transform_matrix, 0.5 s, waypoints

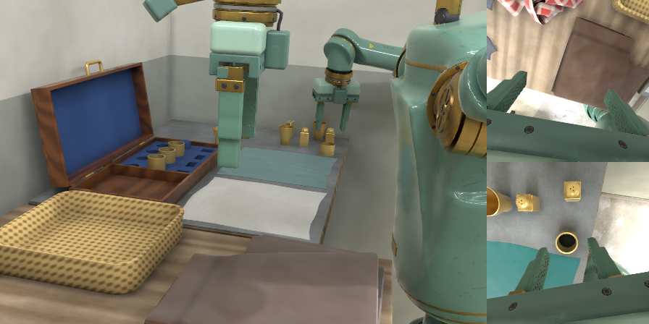R 280 -512 78, 4 -17 -99, -97 -26 0, 54. L 396 386 259, 0 0 -100, 0 -100 0, 110. Base. Camera 317 954 411, 12 -95 -29, -99 -14 5
right matrix: 0.256 -0.966 0.042 0.280 -0.951 -0.260 -0.167 -0.512 0.172 0.003 -0.985 0.078; gripper: 0.054
left matrix: 1.000 0.001 0.000 0.396 0.001 -1.000 0.000 0.386 0.000 0.000 -1.000 0.259; gripper: 0.110
base: 0.000 0.000 0.000

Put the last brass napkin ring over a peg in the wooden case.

right matrix: 0.256 -0.966 0.041 0.283 -0.951 -0.259 -0.167 -0.509 0.172 0.004 -0.985 0.019; gripper: 0.051
